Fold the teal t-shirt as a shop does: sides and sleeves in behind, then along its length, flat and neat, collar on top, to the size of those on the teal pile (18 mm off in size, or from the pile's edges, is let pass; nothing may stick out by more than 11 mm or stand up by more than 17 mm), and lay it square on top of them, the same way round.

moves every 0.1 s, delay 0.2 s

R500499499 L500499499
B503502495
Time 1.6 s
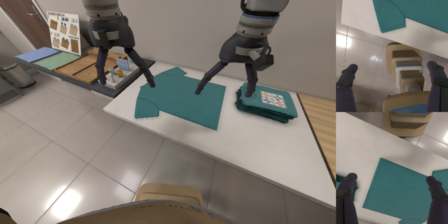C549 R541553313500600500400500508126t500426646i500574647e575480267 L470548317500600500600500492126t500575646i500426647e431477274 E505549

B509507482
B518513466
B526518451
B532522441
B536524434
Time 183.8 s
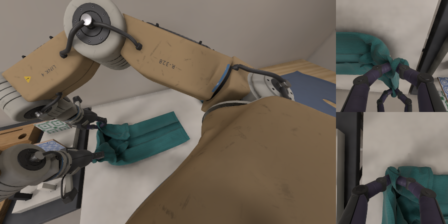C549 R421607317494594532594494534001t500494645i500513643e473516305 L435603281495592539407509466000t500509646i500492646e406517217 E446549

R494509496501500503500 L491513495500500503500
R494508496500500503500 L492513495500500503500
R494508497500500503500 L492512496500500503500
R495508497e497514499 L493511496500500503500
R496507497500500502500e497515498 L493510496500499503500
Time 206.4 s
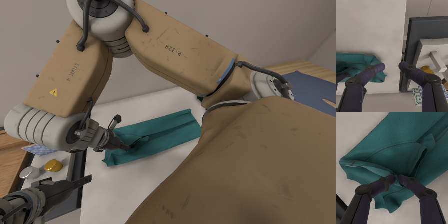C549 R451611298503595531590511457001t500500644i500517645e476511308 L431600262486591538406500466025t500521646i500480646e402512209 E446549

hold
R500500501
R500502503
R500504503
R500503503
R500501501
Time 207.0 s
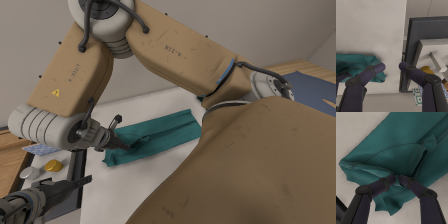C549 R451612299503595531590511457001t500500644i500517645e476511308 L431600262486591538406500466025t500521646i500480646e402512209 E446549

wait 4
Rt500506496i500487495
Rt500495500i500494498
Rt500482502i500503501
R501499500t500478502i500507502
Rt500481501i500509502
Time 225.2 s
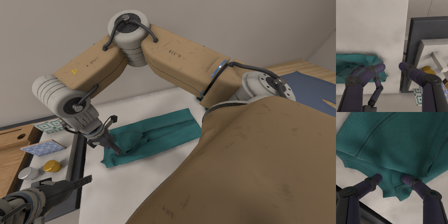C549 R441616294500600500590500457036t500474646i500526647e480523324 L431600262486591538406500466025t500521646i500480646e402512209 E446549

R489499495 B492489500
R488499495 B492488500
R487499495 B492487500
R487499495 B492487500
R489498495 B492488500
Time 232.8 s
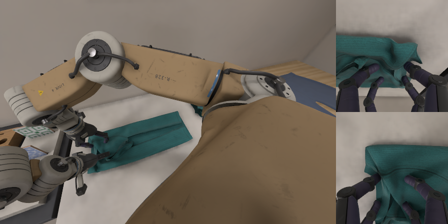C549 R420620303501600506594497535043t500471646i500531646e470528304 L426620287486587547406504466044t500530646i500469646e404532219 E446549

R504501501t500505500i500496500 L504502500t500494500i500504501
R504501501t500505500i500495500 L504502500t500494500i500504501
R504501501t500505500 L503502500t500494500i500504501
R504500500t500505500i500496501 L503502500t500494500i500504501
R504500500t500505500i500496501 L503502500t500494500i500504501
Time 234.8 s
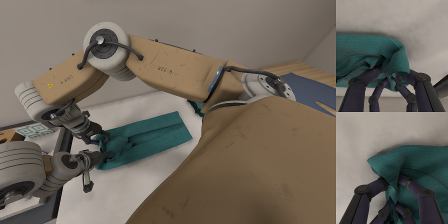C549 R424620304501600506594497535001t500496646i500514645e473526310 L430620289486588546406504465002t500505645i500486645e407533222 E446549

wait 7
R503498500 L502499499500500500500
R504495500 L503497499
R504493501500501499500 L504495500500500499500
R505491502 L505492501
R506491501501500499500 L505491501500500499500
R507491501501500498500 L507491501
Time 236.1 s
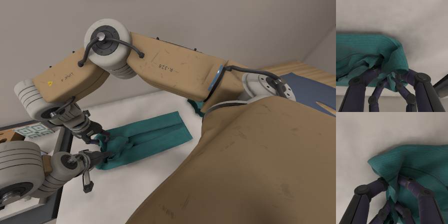C549 R425618304502600506594496534001t500496646i500514645e473525310 L431619289487588546406505465002t500505646i500486645e407532222 E446549

R507491501 L507491501501500499500
R507490502500500499500e501500502 L507491501501500499500
R507491502501500498500e501499502 L507491501500500498500
R508491502501500498500 L508490502500500498500
R509490502501500498500 L508490502501500499500
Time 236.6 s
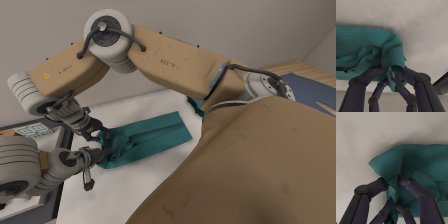C549 R428614305504600507594494534001t500496646i500514645e475522312 L434614290489587547406507466002t500505646i500486645e408530222 E446549

R509490502501500498500 L508490502501500499500
R510489503 L509489502501500498500
R510489503500500498500 L509489502
R510489503500500498500 L510490502500500498500
R510490502501500498500 L510490502501500498500
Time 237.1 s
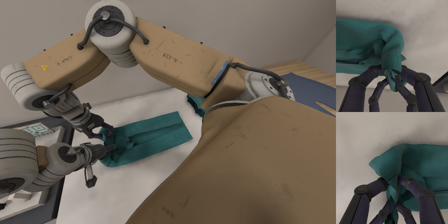C549 R432609307507599508593491534001t500496646i500514645e476518314 L438609291492587548407510466002t500505645i500486645e409527223 E446549

R510490502501500497500 L510489502501500498500
R510489503 L510489502
R511489503501500498500e504489499 L510489503501500498500
R511489503501500498500e504488498 L510489503501500498500
R510489502501500498500e503491498 L510489502501500498500
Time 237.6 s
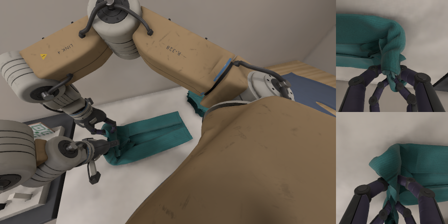C549 R437604309511599509593487534001t500496646i500514645e479514316 L443604293494587549407513466002t500505645i500486645e411525224 E446549

R510489502501500498500 L510489502500500498500
R511489503501500497500 L510489502500500498500
R510489503e503491498 L510489503501500498500e503493501
R510490503500500498500e504490498 L510489502501500498500
R510489502501500498500e504491498 L510490502501500498500
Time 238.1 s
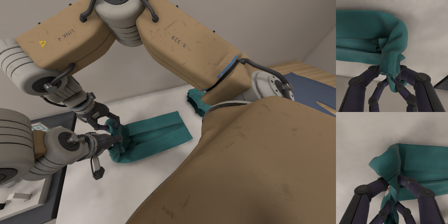C549 R442598310514598511592483534001t500496646i500514645e481508316 L448599295498587550408517466002t500505645i500486645e413522225 E446549

R511489502501500497500e503493498 L510490502
R510490502e503494500 L509489502501500498500
R510491502501500498500 L509490502
R509490502501500498500 L509491502501500498500
R509490502 L509491502
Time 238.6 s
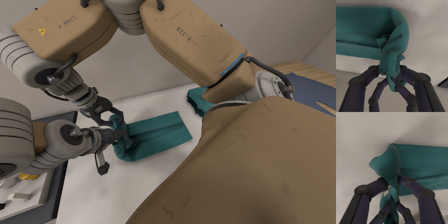C549 R448594312518598512592479534001t500496646i500514645e484503316 L453594297501586551408521466002t500505645i500486645e415519226 E446549

R508491502501500498500e503493497 L509491502501500498500
R508491502e502492494 L509491502
R508492501500500498500e503492495 L507491501
R508492501500500498500 L507492501500500499500
R507492502 L507493501500500498500
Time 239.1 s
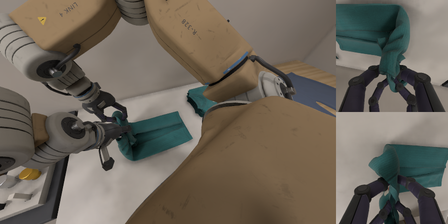C549 R452589314520597513591476534001t500496646i500514645e487498316 L458590299503585552409524466002t500505645i500486645e418517227 E446549

R507493501501500499500 L506493500501500498500
R506493501501500498500 L506493500
R505494501 L505493500
R505495501 L505494500500500499500
R504496500
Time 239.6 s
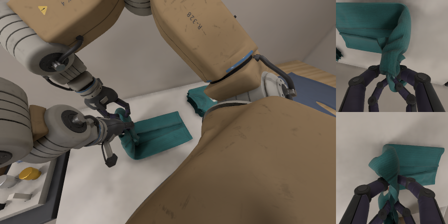C549 R455586315523596514590473534001t500496646i500514645e489495315 L461586300505585553410527466002t500504645i500486645e419516228 E446549

hold
hold
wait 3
R500499498
hold
L500498498
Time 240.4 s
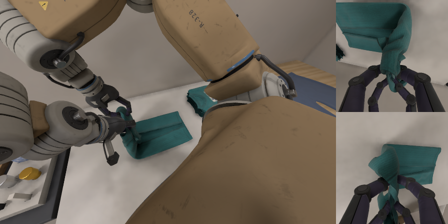C549 R457585316524596514590473534001t500496646i500514645e490494316 L462585300506585553410527466002t500504645i500486645e420515228 E446549

hold
hold
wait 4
R499499498 L499499498 B499499500
R496499497 L496499497 B498497500
R494498497 L494499496 B496495500
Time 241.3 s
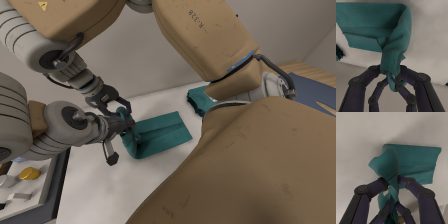C549 R456585315524596514590473534001t500496646i500514645e490494316 L462585300506585553410527466002t500504645i500486645e420515228 E446549

R492498496 L492499495 B495492500
R491499494 L490499494 B494490500
R488499495 L488499495 B492489500
R487499495 L488499494 B492489500
R488498494 L488498493 B492489500
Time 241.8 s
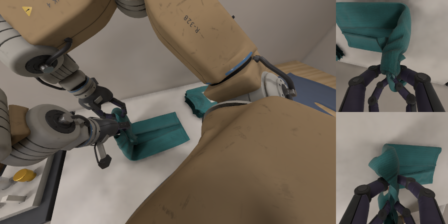C549 R452585314524596514590473534001t500496646i500514645e486496312 L458585298506585553410527466002t500504645i500486645e415516225 E446549

R488499494 L487499494 B492489500
R491499495 L490499495 B494490500
R493499496 L492499496 B495492500
R495499498 L495499497 B496495500
R498498498
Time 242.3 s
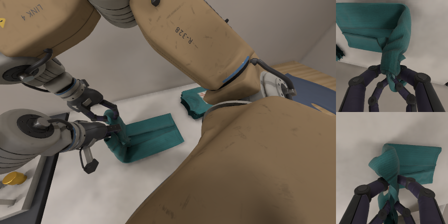C549 R445585311524596514590473534001t500496646i500514645e482498305 L451585296506585553410527467002t500504645i500486645e410516221 E446549

L499498498
hold
hold
hold
hold
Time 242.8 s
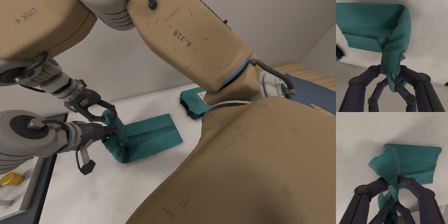C549 R444585311524596514590473534001t500496646i500514645e481499304 L450585295506585553410527466002t500504645i500486645e410516220 E446549

hold
hold
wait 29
R502499499500500502500 L501499499500500502500
R502499500499500503500 L501499500499500503500
R502498501498500504500 L502498500498500504500
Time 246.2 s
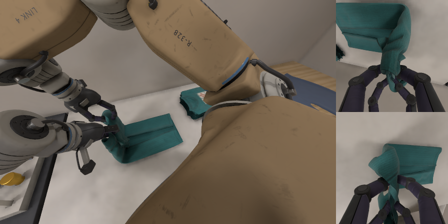C549 R444585311523596514590473534001t500496646i500514645e481499304 L450585295506585553410527466002t500504645i500486645e410516220 E446549

R503498500498500505500 L503498500498500505500
R503499500498500506500 L503498500498500506500
R503499500498500506500 L502499499498500507500
R503498500498500506500 L503499499498500507500
R503498500498500506500 L503498500498500506500
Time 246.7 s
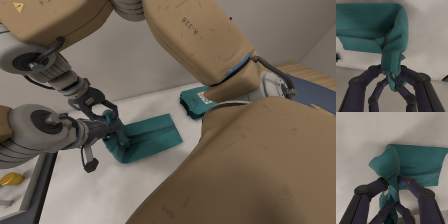C549 R445585311515598511592482534001t500496646i500514645e486497312 L450585296498587550408518466002t500505645i500486645e415513224 E446549

R502498499498500506500 L503498500498500505500
R502499499498500506500 L502499499498500505500
R502499499498500505500 L501499499
R501498499498500504500
R501498499
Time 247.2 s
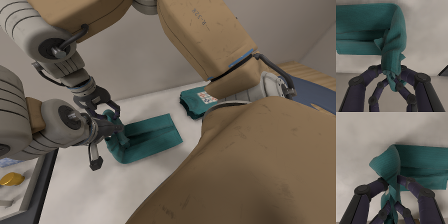C549 R445585311504600507594494535001t500496646i500514645e492495320 L451585296489588547406507466002t500505645i500486645e422510228 E446549

L500498498
hold
hold
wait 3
R499499498 L499499498 B499499500
R497499498 L497499497 B498497500
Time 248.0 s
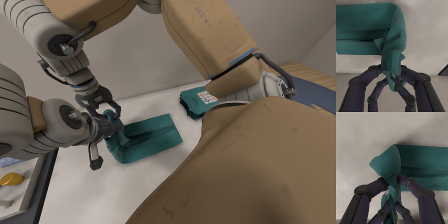C549 R445585312501600506594497535001t500496646i500513645e495495323 L451585296489588547406507466002t500505645i500486645e422510228 E446549

R496498497 L496499497 B497495500
R494498497 L494499497 B496494500
R492499496 L491498495 B495492500
R490499495 L490498494 B494491500
R489499494 L489499495 B492490500
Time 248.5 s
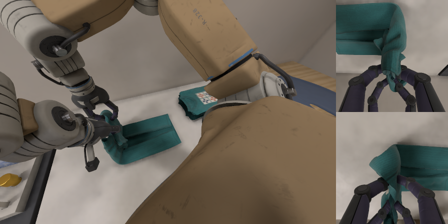C549 R443585311501600506594497535001t500496646i500513645e492496321 L448585295489588547406507466002t500505645i500486645e420510226 E446549

R488498494 L488499494 B492488500
R487498494 L487498493500500501500 B492487500
R487499495 L487499494 B491488500
R487499494 L486499494 B491488500
R487498493 L487498493 B491487500
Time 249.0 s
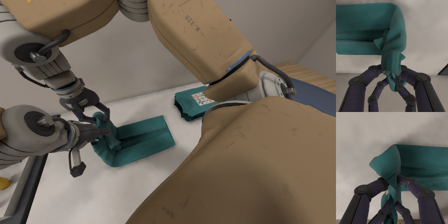C549 R436585308501600506594497535001t500496646i500513645e487497316 L441585292489588547406506466002t500505645i500486645e414511222 E446549

R487499494 L488498494 B492487500
R488499495 L488499495 B492488500
R489499496 L489499495 B493490500
R491498495 L491499495 B494491500
R492499495 L492499495 B495492500
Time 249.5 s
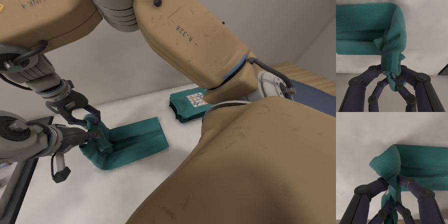C549 R428585305501600506594497535001t500496646i500513645e482500309 L434585290489588547406506466002t500505645i500486645e409511218 E446549

R495499497 L494499496 B496494500
R496499498 L496499497 B497495500
L498498498
hold
hold
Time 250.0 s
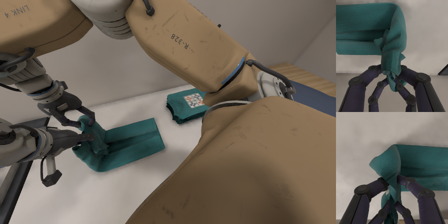C549 R425585304501600506594497535001t500496646i500513645e479502304 L431585289489588547406506466002t500505645i500486645e407512215 E446549

hold
R502498499
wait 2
R504499500 L503499500
R506499501 L506499501
R508499502 L508499502
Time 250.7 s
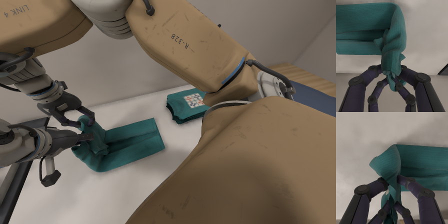C549 R425585304501600506594497535001t500496646i500513645e480502304 L430585289489588547406506466002t500505645i500486645e407512215 E446549

R509499502 L508499502
R509500502 L509500502500500501500
R509500503 L509500502
R510500503 L510501502
R511501503 L511501503
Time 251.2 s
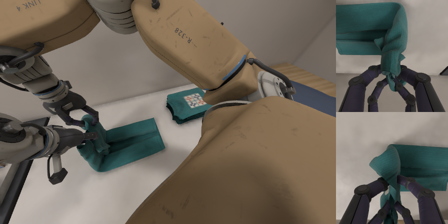C549 R428585305501600506594497535001t500496646i500513645e482501308 L434585290488588547406506466002t500505645i500486645e409512218 E446549

R511502502 L511502503
R511502503 L511502503500500501500
R511502503 L510502502
R511503502 L510502502
R510504502 L511504502
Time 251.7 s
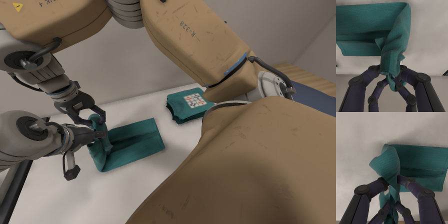C549 R433586307501600506594497535001t500496646i500513645e485500314 L439587292488588547406505466002t500505645i500486645e413512222 E446549

R510504503 L510504502
R510504503 L510504502500500501500
R509504502 L509504502
R508504501 L508504501
R508504501 L507504501
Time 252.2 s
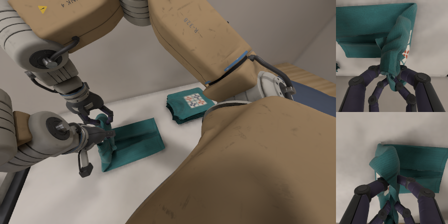C549 R438589309501600506594497535001t500496646i500513645e488500319 L444589294487588546406504465002t500505645i500486645e417513226 E446549

R507503501 L507504501
R507503501 L507503501
R506503501 L506502500499500501500
R505502501 L505502500
hold
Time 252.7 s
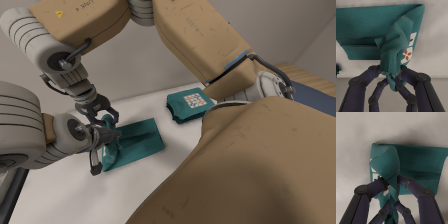C549 R442592310501600506594497535001t500496646i500513645e490500323 L448592295486588546406504465002t500505645i500486645e420515229 E446549

Le497506500
L501499498
hold
hold
hold
